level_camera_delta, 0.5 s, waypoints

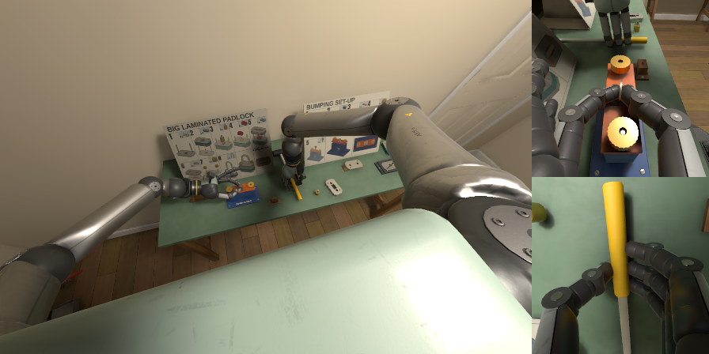R 132 725 402, 15 98 -14, -95 11 -28, 12, tips 0 -15 145, 23 14 145, 0 14 146, -23 14 146. L -114 648 344, 92 34 20, 20 4 -98, 0, tips 0 8 144, 23 -79 145, 0 -5 146, -23 -78 145. Base. Head -16 58. Camera 1600, 0 85 52, 100 0 0

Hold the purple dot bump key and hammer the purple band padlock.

R501501499500500500488t500521490i500491496m500489496r500487494 L499501499t500477487i500499499m500530481 B500501500 E501500
